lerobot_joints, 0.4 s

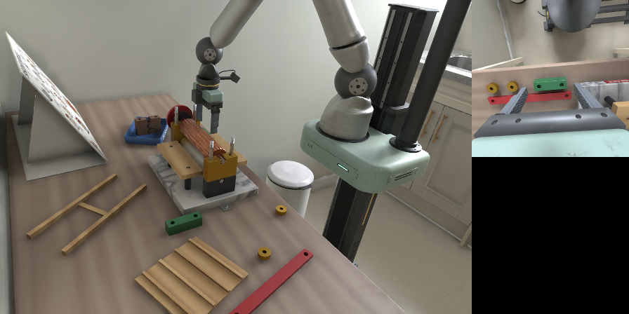R joints 40 25 10 122 -8 33 -24, 405 -219 54, 0 0 -100, 0 100 0, 94. Torso joints 499. Base. Camera 851 637 506, -48 -72 -50, -86 51 8
{"j1.pos": 39.6, "j2.pos": 25.3, "j3.pos": 10.1, "j4.pos": 121.5, "j5.pos": -7.9, "j6.pos": 33.5, "j7.pos": -23.7, "grip.pos": 86, "t1.pos": 498.5, "forward.pos": 0.0, "left.pos": 0.0, "turn_left.pos": 0.0}

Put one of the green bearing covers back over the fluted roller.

{"j1.pos": 39.3, "j2.pos": 26.2, "j3.pos": 9.7, "j4.pos": 121.7, "j5.pos": -8.2, "j6.pos": 32.4, "j7.pos": -23.6, "grip.pos": 86, "t1.pos": 498.5, "forward.pos": 0.0, "left.pos": 0.2, "turn_left.pos": 0.0}
